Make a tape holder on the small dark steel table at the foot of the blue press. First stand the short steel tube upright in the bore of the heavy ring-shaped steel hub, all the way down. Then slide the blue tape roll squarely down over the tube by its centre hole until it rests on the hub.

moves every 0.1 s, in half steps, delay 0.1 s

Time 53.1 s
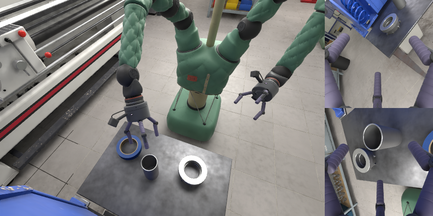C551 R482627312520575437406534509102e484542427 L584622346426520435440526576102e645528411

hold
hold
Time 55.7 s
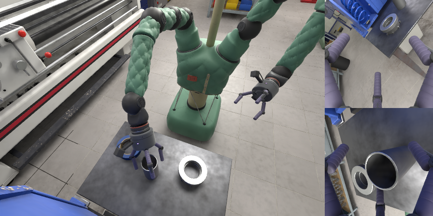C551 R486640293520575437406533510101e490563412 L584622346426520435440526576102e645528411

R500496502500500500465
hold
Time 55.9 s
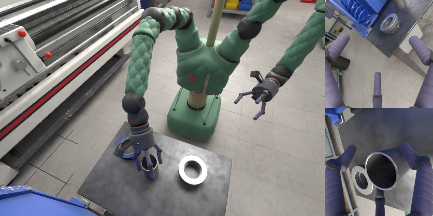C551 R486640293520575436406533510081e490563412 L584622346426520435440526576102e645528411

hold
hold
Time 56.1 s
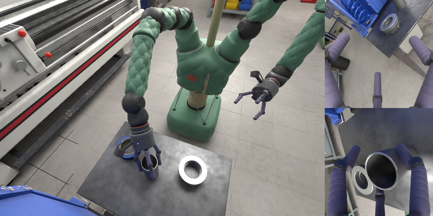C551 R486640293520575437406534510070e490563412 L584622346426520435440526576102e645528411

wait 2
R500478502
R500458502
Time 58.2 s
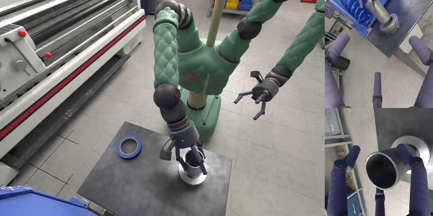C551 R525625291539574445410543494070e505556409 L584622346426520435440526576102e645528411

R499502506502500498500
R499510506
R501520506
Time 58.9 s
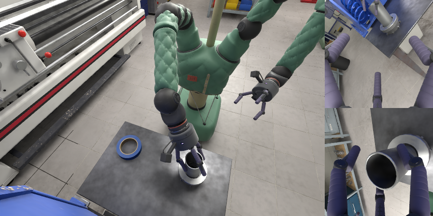C551 R526629292540574446410544494070e504558408 L584622346426520435440526576102e645528411

R499512504
R494506501500498500500
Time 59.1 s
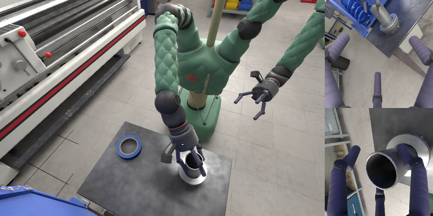C551 R526631292540574446410544494070e504559408 L584622346426520435440526576102e645528411

R490502498500496500500
R492500498498490502500
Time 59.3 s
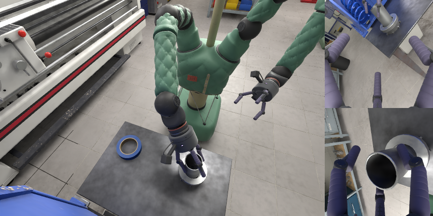C551 R526633292540574446410544494070e504559408 L584622346426520435440526576102e645528411

R498500500497484505500
R502500500494478509500
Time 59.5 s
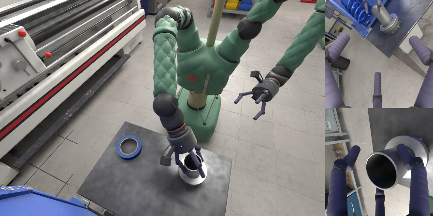C551 R525633291542574448411544491070e504561407 L584622346426520435440526576102e645528411

R505500503492474510500
R509500506492474510500
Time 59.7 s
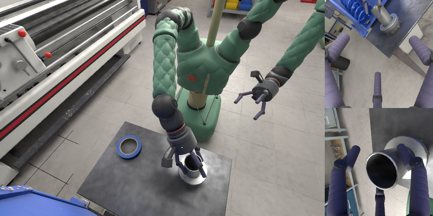C551 R526634291543575450411542485070e504563407 L584622346426520435440526576102e645528411

R510500508491474512500
R512502509489474512500
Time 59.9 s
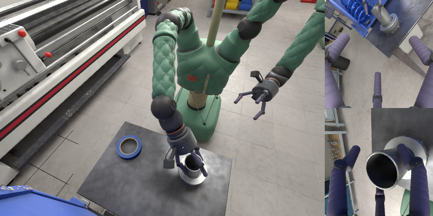C551 R526633292545575451411540478070e505565406 L584622346426520435440526576102e645528411

R512502511490476510500
R512506511492476508500
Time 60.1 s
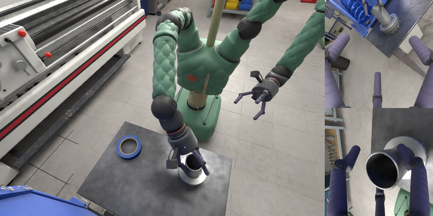C551 R527633292546575452411536472070e505565406 L584622346426520435440526576102e645528411

R510508512494478507500
R508512512497478503500
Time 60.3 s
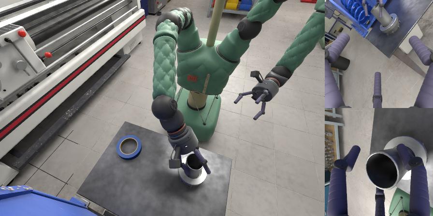C551 R528634293547575453412534466070e505565406 L584622346426520435440526576102e645528411

R506512511498482502500
hold
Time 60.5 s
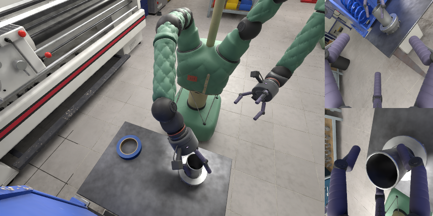C551 R529635293549575455414532460070e505566405 L584622346426520435440526576102e645528411

hold
hold
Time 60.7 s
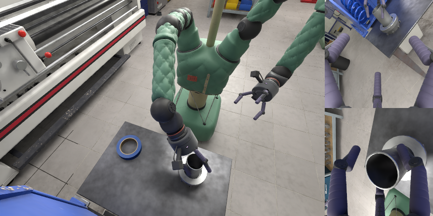C551 R529635294550575456415531458070e505567405 L584622346426520435440526576102e645528411

R503500505502498498500
hold
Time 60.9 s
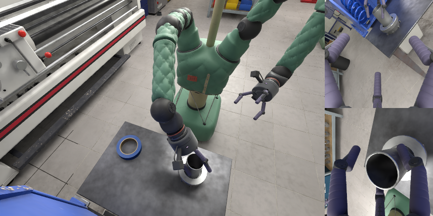C551 R529636294550575456415531457070e505567405 L584622346426520435440526576102e645528411

hold
hold
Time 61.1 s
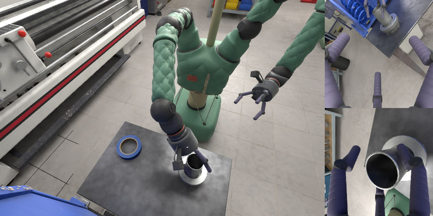C551 R529636294550575456415531457070e505568405 L584622346426520435440526576102e645528411

R503502507502500500500
R503504507502502502500
R503510505502506502500
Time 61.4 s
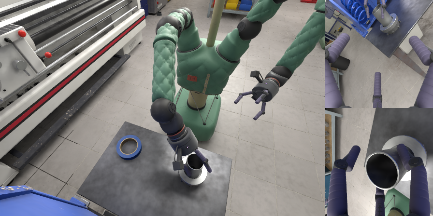C551 R529636294549575456415531457070e505568405 L584622346426520435440526576102e645528411

R501516504502510500500
R501514504502512500500
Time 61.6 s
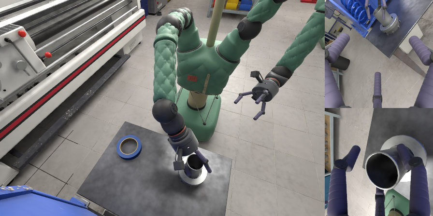C551 R529638294548576455414530458070e505567405 L584622346426520435440526576102e645528411

R499512504500512498526
R499508504
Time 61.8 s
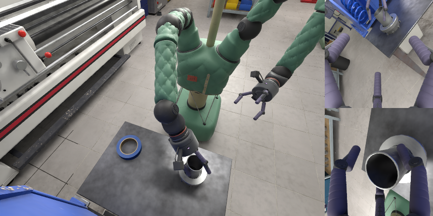C551 R529639294546576454413529461070e505566405 L584622346426520435440526576102e645528411

R499502504502506498500
hold
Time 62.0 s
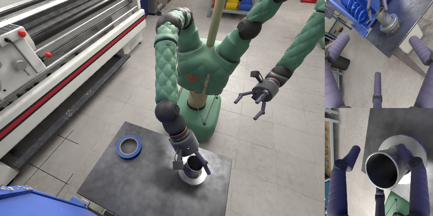C551 R529640294545575452412530463070e505566406 L584622346426520435440526576102e645528411

hold
hold
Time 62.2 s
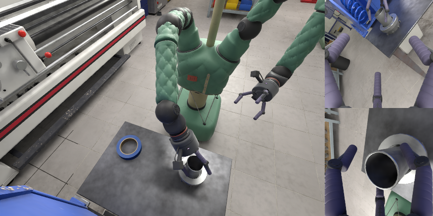C551 R529641294545576453412530464088e505566406 L584622346426520435440526576102e645528411

hold
hold
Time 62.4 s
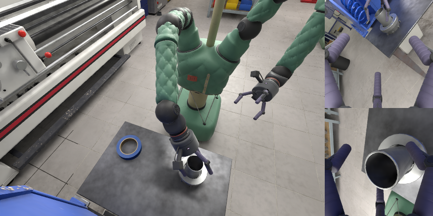C551 R529640294545576453412530464096e505566406 L584622346426520435440526576102e645528411

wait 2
R494482511 L482500498500500500460
R484462519 L459504491500500500460
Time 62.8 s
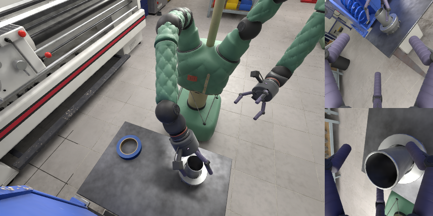C551 R529640294545576453412530464096e505566406 L584622346426520435440526576102e645528411

R468434532500502500500 L426510482501502496460
R452416543500506498500 L399516476502504492500
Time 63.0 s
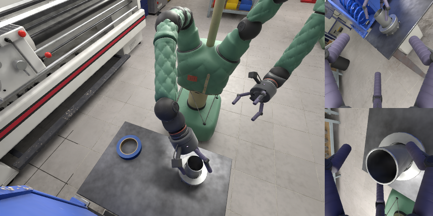C551 R528638295545576453411530465096e504564406 L580623345426520436441526576100e644528410

R429420554500510498500 L379522472503508486460
R405440561503516497460 L368526469507512479460
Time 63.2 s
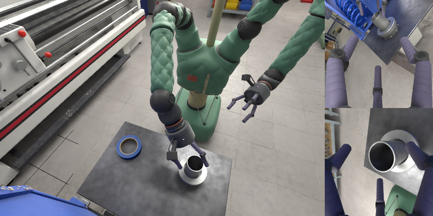C551 R525633298544576452411530465096e502557410 L575624343426521436442527577078e641530407

R386474561505520497460 L364526468508514475460
R375500557505522495460 L362524466508516473460
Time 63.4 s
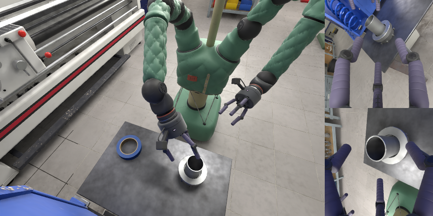C551 R516626303542576450410531470096e498551414 L562627339425527440446529579062e635531403

R372518554503522495500 L362526468508516473460
R370526553503522497500 L362526468508518471460
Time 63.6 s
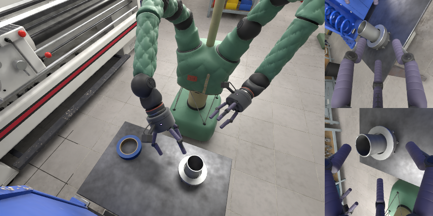C551 R506627307540576449409533477093e493547418 L551629336425534444452530582044e628531400

R370528553503522497460 L362526468508518473466
R370528553503522497460 L362526466508518473500
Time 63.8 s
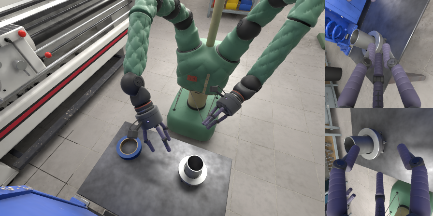C551 R495629311538575447408534483061e487547422 L539632333425541448459532585007e621532397

R370530551501522496460 L364528466508518473500
R370534551501522494465 L364530466508520473500
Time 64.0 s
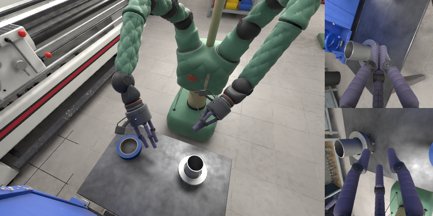C551 R484632315536575445407535488027e482547425 L528634330425548453466532588002e614534394

R374540552501522494500 L368534469508520475500
R381542550501522494500 L372536468508518475500
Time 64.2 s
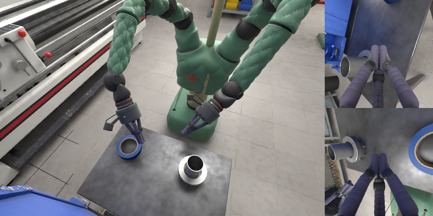C551 R476634318534575443407536493002e477548428 L520636328426553457471533590002e606536391

R398538543501518496500 L391534472507516479500
R419532535500514498500 L413528477504514482500
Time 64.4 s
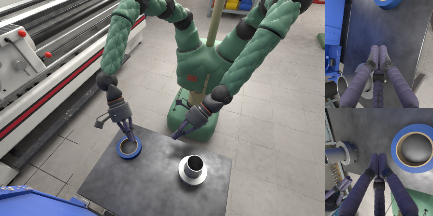C551 R464639323531574441408539500002e473550430 L507640325428560464480532593002e598539387

R436530529500512498500 L431524481503512486500
R443528526500512498500 L438524482503510488500
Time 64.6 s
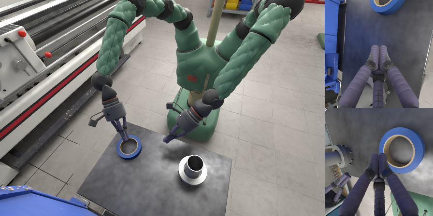C551 R457642326530574440408539504002e470552432 L499643323430564468486531594002e592542384

R439532528500510498500 L434528482502508490500
R432538532500508498500 L425536479502506492500
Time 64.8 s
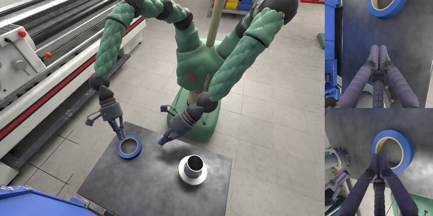C551 R452644328528574439409540507002e468553433 L494645321431567471490531595002e587544382

R427544533500506498500 L421538479501506494500
R436542531 L429536480
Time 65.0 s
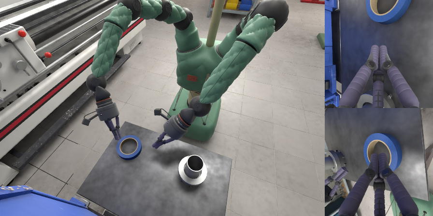C551 R447648330527574439409541509002e465556434 L488648319432569473492530595002e582548380

R450534524 L444528484
R472518516 L467516491
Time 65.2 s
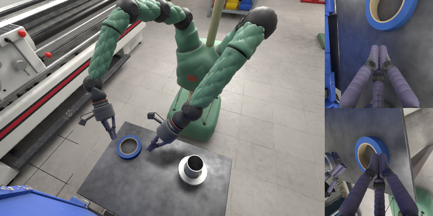C551 R441652332527574439409541510002e462560435 L482652318433569474494530595002e577554379

R488506508
hold
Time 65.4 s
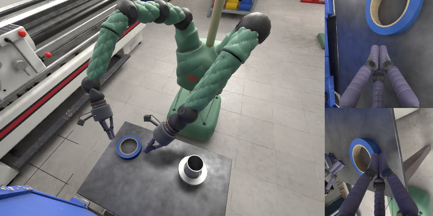C551 R439653333527574439409541510002e461562435 L479653317433570474494530595002e574558379

L502498500
hold
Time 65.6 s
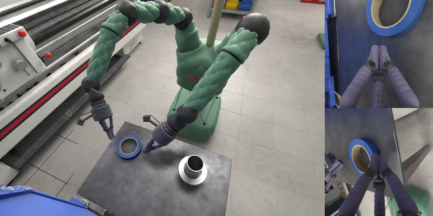C551 R438653334527574438409541510002e461562435 L479653317433569474494530595002e573558379

hold
hold
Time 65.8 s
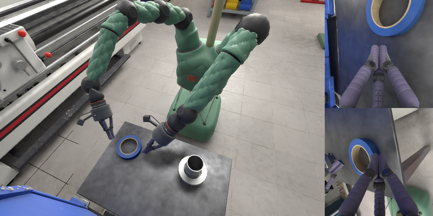C551 R438654334527574438409541510002e461562435 L479653317433569474494530595002e573558379

R504496501 L503496503
R506496499 L505494503
hold
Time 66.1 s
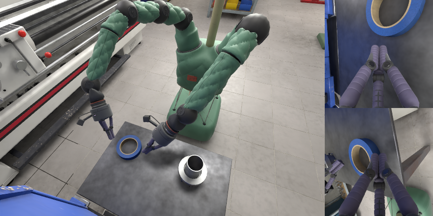C551 R438654334527574438409541510002e461562435 L479653317433569474494530595002e573559379

L505494503
hold
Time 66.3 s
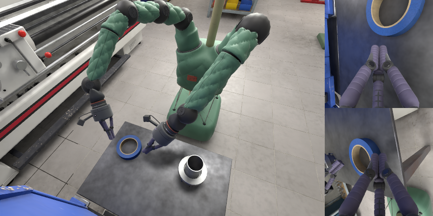C551 R439654333527574439409541510002e461562435 L479653317433569474494530595002e573558379

hold
R504504501 L502506502
R504514501 L499516504
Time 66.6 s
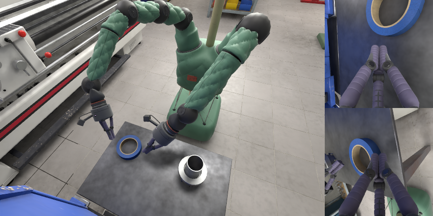C551 R439654333527574439409541510002e461562435 L479653317433569474494530595002e573558379

R508528500500502500500 L497532503502498500500
R511536498 L493540505
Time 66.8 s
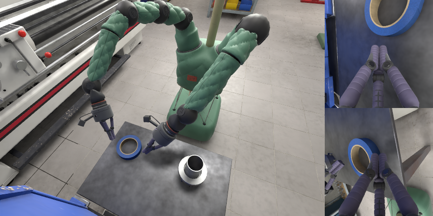C551 R439655333527574439409541510002e461563435 L479655317433569474494530595002e573559379

R517532496 L488536508
R522522493 L483524511
